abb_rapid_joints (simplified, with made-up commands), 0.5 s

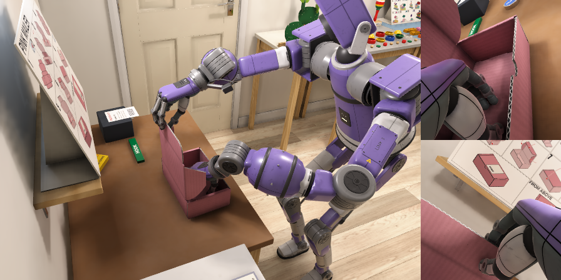R joints 107 20 -54 92 25 -84 50, 683 -42 1040, 37 1 -93, 93 2 37, 8, tips 16 34 124, 24 57 126, 6 57 126, -10 41 66. L joints 94 29 -64 82 74 -60 -16, 598 30 817, 1 -1 -100, -51 86 -2, 29, tips 15 -28 123, 23 -71 125, 6 -72 125, -10 -41 65. Torso joints 347. Base. Camera 892 691 1538, -35 -73 -59, -91 41 2
T_ROB_R: MoveAbsJ [106.5,19.7,-54.4,91.7,25.1,-84.5,50.2], v10, fine, tool0;
T_ROB_R: g_MoveTo 8.5;
T_ROB_R: Set_thumb [15.6,33.6,124.4];
T_ROB_R: Set_index [23.7,57.1,125.9];
T_ROB_R: Set_middle [6.1,57.1,125.8];
T_ROB_R: Set_ring [-9.9,40.5,66.4];
T_ROB_L: MoveAbsJ [93.9,28.5,-63.9,81.8,73.7,-60.5,-15.7], v10, fine, tool0;
T_ROB_L: g_MoveTo 28.7;
T_ROB_L: Set_thumb [15.1,-27.8,123.0];
T_ROB_L: Set_index [23.3,-71.1,125.1];
T_ROB_L: Set_middle [6.4,-71.9,124.8];
T_ROB_L: Set_ring [-9.8,-40.5,64.9];
Set_torso [347.1];
Set_base [0.0,0.0,0.0];

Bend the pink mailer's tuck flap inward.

T_ROB_R: MoveAbsJ [105.5,20.5,-54.8,93.6,23.0,-83.5,51.3], v20, fine, tool0;
T_ROB_R: g_MoveTo 0.0;
T_ROB_R: Set_thumb [16.7,49.7,120.0];
T_ROB_R: Set_index [22.4,45.4,123.6];
T_ROB_R: Set_middle [6.1,47.2,122.9];
T_ROB_R: Set_ring [-9.9,40.5,64.4];
T_ROB_L: MoveAbsJ [93.2,28.4,-64.5,81.1,73.3,-60.4,-16.2], v20, fine, tool0;
T_ROB_L: g_MoveTo 34.8;
T_ROB_L: Set_thumb [15.4,-22.0,124.7];
T_ROB_L: Set_index [24.0,-71.6,124.8];
T_ROB_L: Set_middle [6.4,-72.4,125.0];
T_ROB_L: Set_ring [-9.8,-40.5,65.0];
Set_base [0.0,0.1,0.0];
